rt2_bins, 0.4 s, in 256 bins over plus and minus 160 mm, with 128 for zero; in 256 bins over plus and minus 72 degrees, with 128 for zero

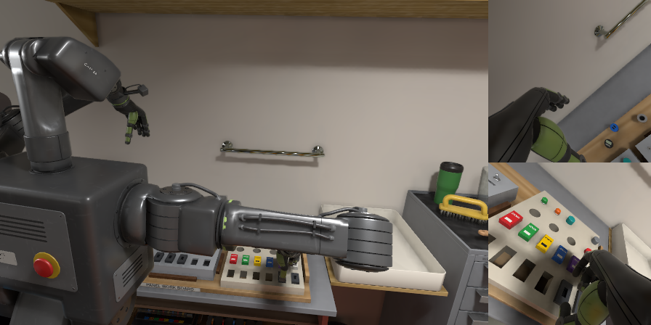R 404 -392 66, 0 0 -100, 99 11 0, 28, tips 16 17 107, 16 77 108, 6 44 74, -10 40 66, -22 39 59. L 528 147 427, 0 0 -100, -100 0 0, 96, tips 15 12 123, 21 -106 124, 4 -106 125, -13 -107 122, -28 -104 102. Base. Camera -393 -434 681, 93 20 -31, 22 -98 3

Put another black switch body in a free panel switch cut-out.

0 128 123 123 128 128 128 178 128 128 128 128 128 128 128 128 128 128 128 128 128 128 128 128 128 128 128 128 128 0 128 128 128 128 128 128 128 128 128 128 128 128 128 128 128 128 128 128
